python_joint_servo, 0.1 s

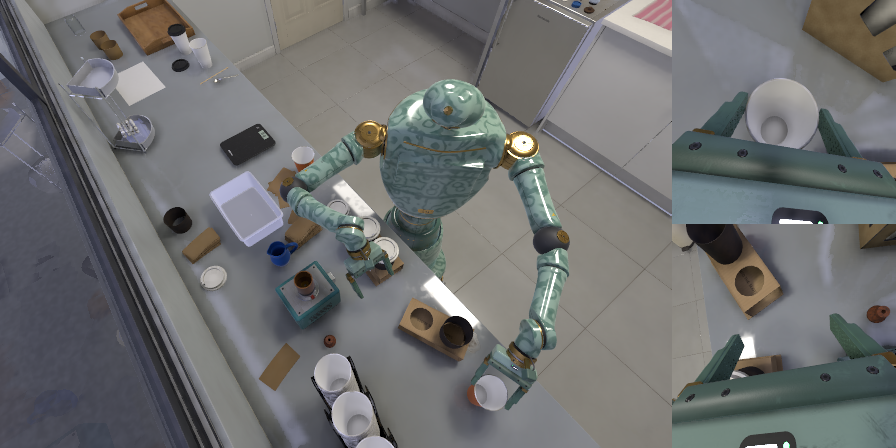R joints 81 52 -61 113 106 -88 38, 528 -171 181, 40 42 -82, 71 -71 -2, 110. L joints 86 21 -71 44 -112 51 -26, 782 174 132, 67 -38 -64, -49 -87 0, 88. Torso joints 330. Base. Camera 898 -186 1199, -48 -12 -87, -15 99 -5
right.servo_j([1.406, 0.912, -1.062, 1.965, 1.843, -1.529, 0.661])
right.gripper.move(0.110)
left.servo_j([1.505, 0.364, -1.235, 0.760, -1.950, 0.887, -0.460])
left.gripper.move(0.088)
torso.move(0.330)
base.move(0.000, 0.000, 0.000)

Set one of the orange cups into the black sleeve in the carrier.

right.servo_j([1.415, 0.980, -1.028, 1.938, 1.949, -1.554, 0.540])
left.servo_j([1.557, 0.387, -1.233, 0.782, -1.922, 0.958, -0.515])
